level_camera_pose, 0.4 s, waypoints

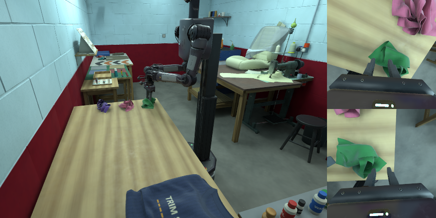R -137 580 1612, 0 100 0, -32 0 95, 32. L -128 574 1459, -11 99 1, -56 -7 83, 37. Base. Camera 1463, 0 42 91, 100 0 0
R466645653500600500468500595032 L468643615489599501444493583037 B500500500

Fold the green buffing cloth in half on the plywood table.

R466645653499600500469500595032 L474645611500600500440500580037
